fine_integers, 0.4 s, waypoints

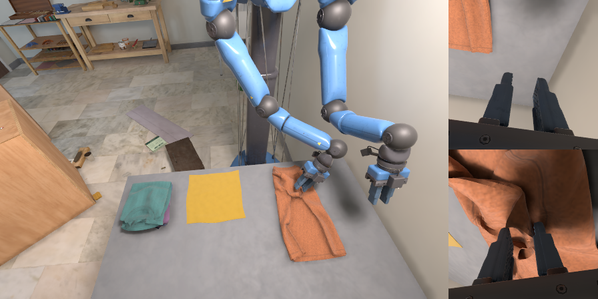R 489 73 840, 16 -48 -86, 14 88 -46, 28. L 655 243 1001, 34 0 -94, 1 100 0, 28. Base. Camera 966 -244 1643, -68 0 -73, 7 100 -6
48862,7341,84021,1385,28583,-7242,2779,65512,24327,100053,83,27913,-7,2765,0,0,0

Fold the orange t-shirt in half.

48717,8470,85416,836,28922,-5216,2779,65508,24312,100060,84,27912,-2,2765,23,0,0
